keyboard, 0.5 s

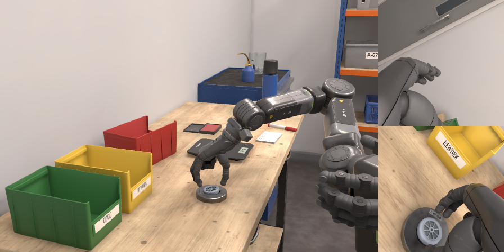R 58 497 1070, 0 100 0, -100 0 2, 51, tips 15 14 124, 23 80 126, 6 80 126, -10 40 66, -21 39 60. L 199 193 469, -73 -13 67, 68 -17 71, 96, tips 15 12 123, 21 -106 124, 4 -106 125, -13 -107 122, -28 -104 102. Camera 545, 0 29 96, 100 1 0

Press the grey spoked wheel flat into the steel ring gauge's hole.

R> x31 thumb 0 10 0 index 0 -12 0 middle 0 -12 0
